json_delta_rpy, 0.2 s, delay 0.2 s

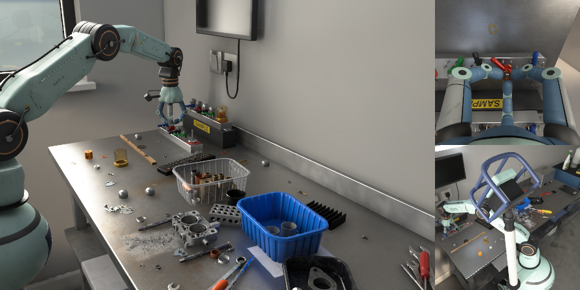R 565 302 48, 1 1 -100, 51 86 1, 15, tips 0 -17 132, 13 7 132, -13 7 132. Base. Camera -55 -1033 488, 49 80 -34, 85 -52 1

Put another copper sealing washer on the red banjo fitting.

{"arm": {"grip": 0.00, "thumb": {"thumb_x": 0.0, "thumb_y": -1.0, "thumb_z": 0.5}, "index": {"index_x": 2.9, "index_y": 1.1, "index_z": 1.6}, "middle": {"middle_x": -2.9, "middle_y": 2.0, "middle_z": 1.3}}}
